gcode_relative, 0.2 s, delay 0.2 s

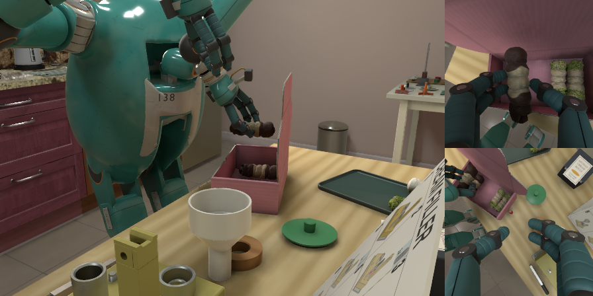R 457 -182 335, 15 37 -92, 93 -38 0, 28, tips 0 -23 145, 12 22 146, -12 22 146. L 352 51 159, 33 47 -82, 47 -83 -29, 32, tips 0 24 145, 12 -25 146, -12 -24 146. Base. Camera 959 -701 403, -65 70 -30, 73 68 0

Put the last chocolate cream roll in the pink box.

T2 G91 G1 X1.3 Y0.5 Z-8.0 A0.1 B-0.2 C0.1 S16.2
T2 M100 (thumb) 0.0 -1.1 -0.4
T2 M100 (index) 0.0 1.0 -0.3
